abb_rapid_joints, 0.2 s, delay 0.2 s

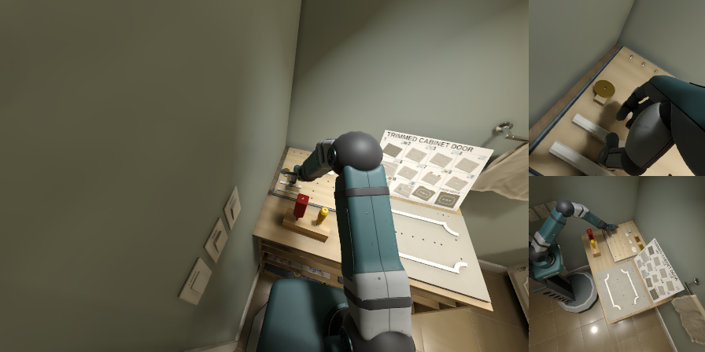R joints -20 53 99 -6 27, 623 234 49, -8 26 -96, 100 -3 -9, 12, tips 17 28 106, 18 66 108, 6 44 74. Torso joints 691. Base. Camera 13 194 837, 60 18 -78, 28 -96 0
MoveAbsJ [-19.8,52.9,98.7,-6.3,27.2], vmax, fine, tool0;
g_MoveTo 12.0;
Set_thumb [17.3,27.8,106.3];
Set_index [17.6,66.0,107.6];
Set_middle [6.4,43.7,74.0];
Set_torso [691.0];
Set_base [0.0,0.0,0.0];

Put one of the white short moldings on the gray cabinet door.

MoveAbsJ [-19.7,56.3,97.3,-8.3,27.1], vmax, fine, tool0;
g_MoveTo 12.3;
Set_thumb [17.3,27.6,106.4];
Set_index [17.6,66.1,107.7];
Set_middle [6.3,43.7,74.1];
